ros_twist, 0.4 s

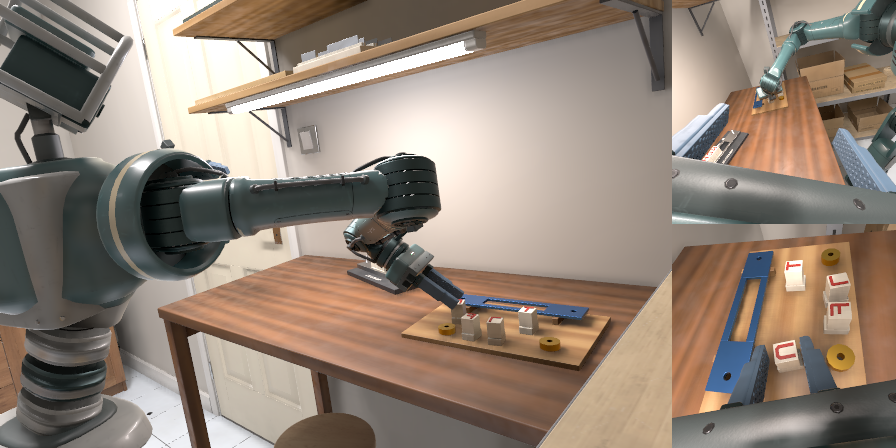R 420 -479 956, 4 -78 -62, -100 -5 0, 34. L 445 104 1212, -23 -95 -20, -85 29 -43, 110. Base. Camera -405 -747 1266, 85 51 -17, 49 -86 -15

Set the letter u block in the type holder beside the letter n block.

right_twist: {linear: {x: 0.000, y: -0.002, z: -0.026}, angular: {x: 0.00, y: 0.00, z: 0.00}}
right_gripper: {position: 0.034}
left_twist: {linear: {x: 0.000, y: 0.000, z: 0.000}, angular: {x: 0.00, y: 0.00, z: 0.00}}
left_gripper: {position: 0.110}
cmd_vel: {linear: {x: 0.000, y: 0.000}, angular: {z: 0.000}}
